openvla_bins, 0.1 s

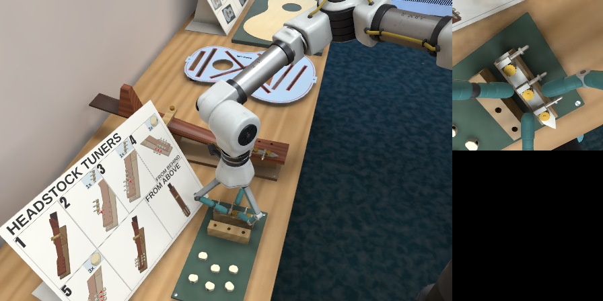R 20 162 988, 0 72 69, 99 -11 11, 34, tips 0 -23 167, 21 12 167, -20 12 167. Base. Camera 1668, 0 -72 -69

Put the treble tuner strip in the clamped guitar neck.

128 128 128 128 128 128 50 128 128 128 128 128 128 128 128 128 128 128 128
